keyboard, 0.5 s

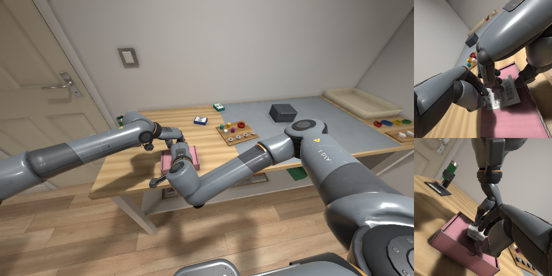R -116 457 371, -8 90 43, -20 -44 88, 20, tips 17 26 123, 25 62 124, 6 63 125, -14 63 121. L -137 470 437, 5 100 8, -84 9 -53, 1, tips 19 -39 124, 24 -56 124, 6 -56 125, -13 -57 121. Base. Head -10 43. Camera 536, 0 68 73, 100 0 0

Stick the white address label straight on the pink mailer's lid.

R> d2 r1 s9 x5 thumb 0 2 1 L> z7 thumb -3 2 -1
